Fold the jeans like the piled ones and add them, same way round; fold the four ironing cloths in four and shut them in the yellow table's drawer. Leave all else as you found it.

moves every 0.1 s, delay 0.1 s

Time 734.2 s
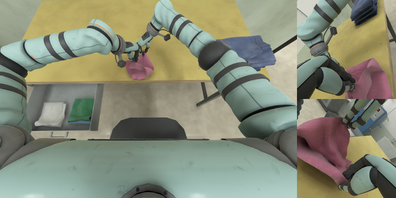C572 R492614358500600500404500470000t510533604i517542604m502545605e552566307 L482598332503600503432504427000t511466604i518459605m503460605e394559293 E500563

R511479500500511502500 L496487503500496500500
R512480500499513502500 L496487503500495500500
R513481500499514501500 L496487504501495500500
R513481500500513501500 L496488504501495500500
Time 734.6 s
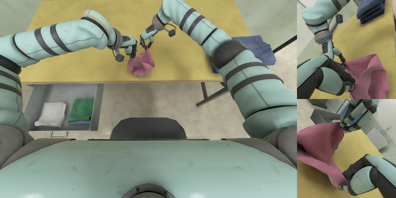C572 R497606359498600499401498489000t510533604i517542604m502545605e564565307 L480593334503600503437504422000t511466604i519459605m503460605e393556293 E500563

R512482500500513501500 L496489504500495500500
R512483500500514502500e521492498 L495489505500494500500
R512484501500515502500 L495490506501494500500
R512485501500515501500 L495491506501494499500
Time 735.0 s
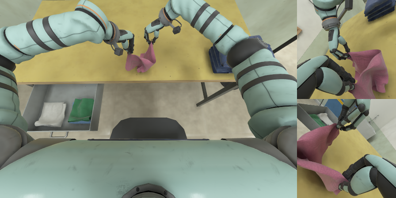C572 R502599360496600500401496510000t510533604i517542604m502546605e575563306 L477589337502600504444505418000t511466604i519459605m503460605e392552293 E500563

R511485501500515501500 L494491506501494499500
R511485501500515501500 L493491507501494500500
R511486501500515501500 L493491507501494500500
R511487501500515501500 L493491507501494500500
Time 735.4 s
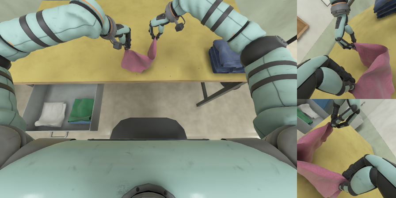C572 R507593361495600501406495533000t509533604i517542604m502546605e583559305 L475585340503600506451506413000t511466604i519459605m503460605e392550293 E500563

R510487501501515501500 L493492508501494500500
R510488501501515501500 L494492508501494500500
R510489501500515501500 L494493508500494500500
R510489502500515501500 L494494508500494500500
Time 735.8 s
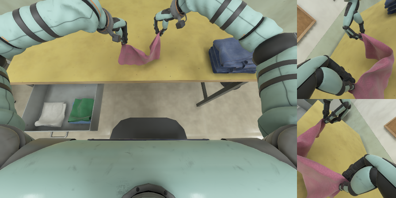C572 R512588362494600503416493554000t509533604i517542604m502546605e590556303 L471582344503600507460507409000t511466604i519459605m503460605e391548293 E500563

R509490502501515501500 L495494509501493500500
R509492501501515500500 L496495509501493500500
R509493500501515500500 L497496508501494500500
R509493500501515500500 L499496508501494500500
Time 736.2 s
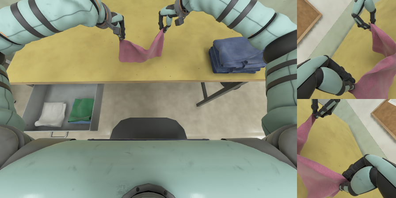C572 R516584363494600506431492572000t509533604i517541604m502546605e593552301 L469581348502600507469508405000t511466604i518459605m503460605e392547294 E500563

R509494500500515500500 L500497509501494500500
R508495500500514501500 L500498509501494500500
R507495500500514500500 L500499509501494500500
R507495500500514500500 L500499508501494500500
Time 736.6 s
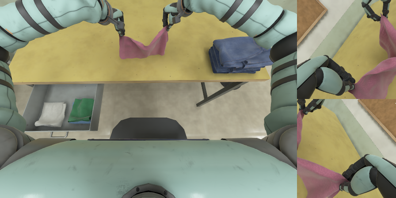C572 R519582364495600507449491586000t508533604i517541604m502546605e596550301 L469580353501600509478509403000t511466604i518459605m503460605e394546295 E500563

R507495500501514500500 L500498508501494500500
R507496499501513500500 L500498509501494500500
R506497499500513500500 L500498509501495500500
R506497500500513500500 L500499508500495500500
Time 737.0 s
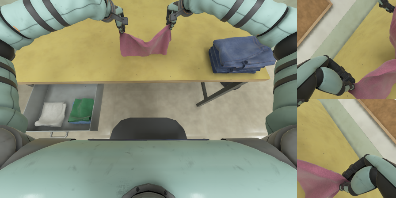C572 R523581364497600509468490594000t508533604i517541604m502546605e596548301 L469580357501600510486510401000t511466604i519459605m503460605e397546298 E500563

R505497500501512500500 L500499508500495500500
R505497499501511500500 L500498508501495500500
R505497499500511500500 L500498508501495500500
R505497499500510500500 L500498507501495500500
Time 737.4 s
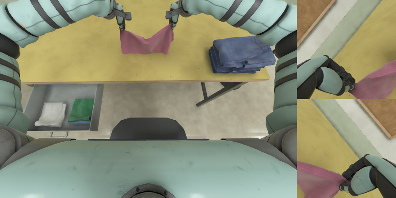C572 R525581364498599510486490598000t508533604i517541604m502546605e595546301 L469580362500600510494510401000t511466604i519459605m503460605e400546299 E500563

R504498499500510500500 L500498507501495500500
R503498499500509499500 L500499506501496500500
R502498499500505499500 L500499503
hold
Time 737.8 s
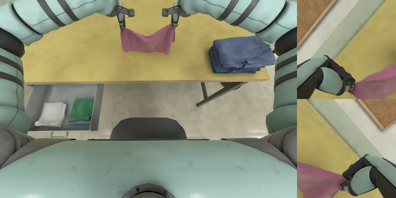C572 R527580365500599510500490599000t508533604i517540604m502546605e594545302 L469580365499599511500511401000t511466604i519459605m503460605e403546301 E500563

hold
hold
hold
hold
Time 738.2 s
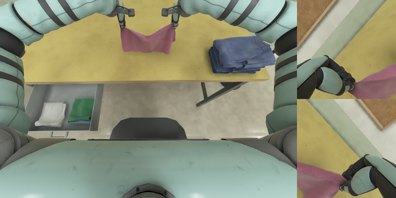C572 R527580365500600510500490600000t508533604i517540604m502546605e594545302 L469580365499599511500511401000t511466604i519459605m503460605e403546301 E500563

hold
hold
hold
hold
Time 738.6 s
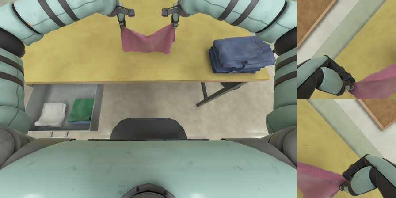C572 R527580365500600510500490600000t508533604i517540604m502546605e594545302 L469580365499599511500511401000t511466604i519459605m503460605e403546301 E500563

hold
hold
hold
hold
hold
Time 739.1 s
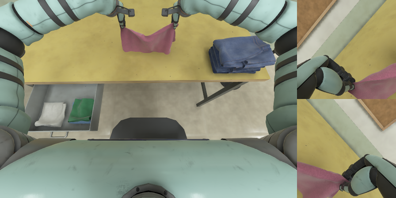C572 R527580365500600510500490600000t508533604i517540604m502546605e594545302 L469580365499599511500511401000t511466604i519459605m503460605e403546301 E500563

R501499491 L499498491499500499500
R503499483 L498498483
R504498480 L497499480499500500500
R503499480499500500500 L497499480
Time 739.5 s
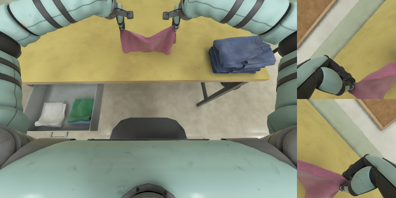C572 R528580360500599510500490599000t508533604i517540604m502546605e595544301 L468580360500599510500510401000t511466604i519459605m503460605e401546300 E500563

R503500480497500500500 L498499480498499500500
R503500480497500500500 L498500480497499500500
R502500479497500500500 L498500479497500500500
R501500478497500500500 L498500478497500500500
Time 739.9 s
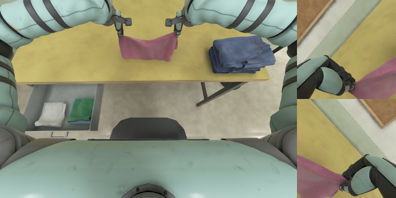C572 R529581351500600507500493600000t508533604i517540604m502546605e599543299 L467581352500600507501507400000t511466604i519459605m503460605e398545298 E500563

R501500478496500500500 L499501478496500501500
R500501478496500500500 L500501478496500501500
R500501478495500500500 L500501478495500500500
R500501477494500500500 L500502478494500500500
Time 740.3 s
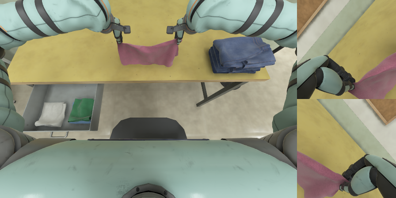C572 R529582342500600502500498600000t508533604i517540604m502546605e602542297 L467582342499600502500502400000t511466604i519459605m503460605e395543297 E500563

R500502477493500500500 L500502478493500500500
R500504478492500500500 L500503478492500500500
R500505481491501500500 L500505480491500500500
R500506484490500500500 L500506484490500500500
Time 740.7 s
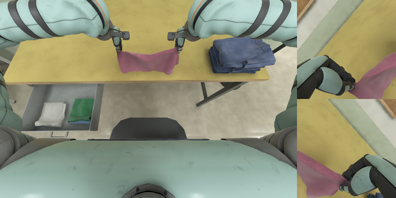C572 R529584332500600491500509600000t508533604i517540604m502546605e603539296 L467584333500600491500491400000t511466604i519459605m503460605e394541296 E500563

R500509490490500500500 L500508490490500500500
R500511496490500500500 L500511496490500500500
R500514499489500500500 L500515498489500500500
R500516500489500500500 L500517500490500500500
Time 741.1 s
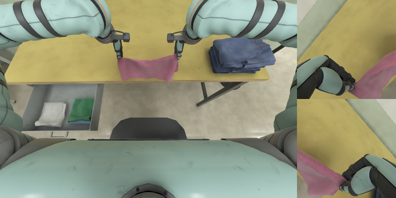C572 R529589328500597475500525597000t508533604i517540604m502546605e603540297 L467589329500597476500476403000t511465604i519459605m503460605e394541296 E500563

R500516506491500500500 L500516507491500500500
R500515514493500500500 L500514514492500500500
R500513519494500500500 L500512519494500500500
R500511520495500500500 L500511520496499500500
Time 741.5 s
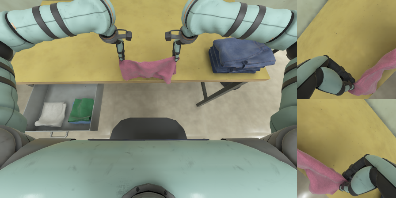C572 R529596332500593462500538593000t508533604i517540604m502546605e600544298 L467596333500593462500462407000t511465604i519459605m503460606e397546298 E500563

R500510520497500500500 L500510520497499500500
R500510520498500500500 L500511520498500500500
R500510519499500500500 L500511519498500500500
R500511519499500500500 L500510519
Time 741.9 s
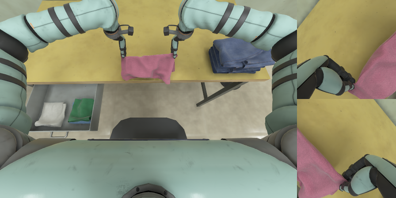C572 R529602342500590457500543590000t508533604i517540604m502546605e595549301 L467602342500590457501457410000t511465604i519459605m503460606e402550300 E500563

R500511519 L500510519500500500500
R500510518 L500510519
R500510518 L500511518
R500511518 L500511517
